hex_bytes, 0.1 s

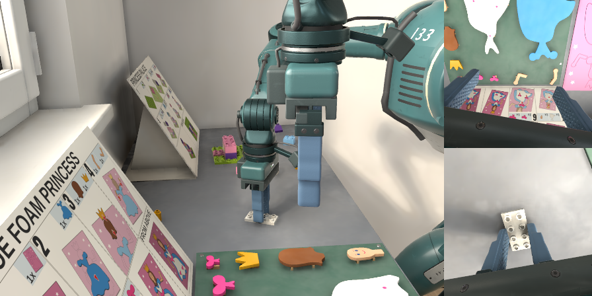R 63 443 875, 0 100 0, -37 0 -93, 29. L 88 192 474, 0 100 0, -20 0 -98, 110. Base. Camera 461, -1 32 95, 100 4 0

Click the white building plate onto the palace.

800800800800800800FFF800800800800800800000800800800
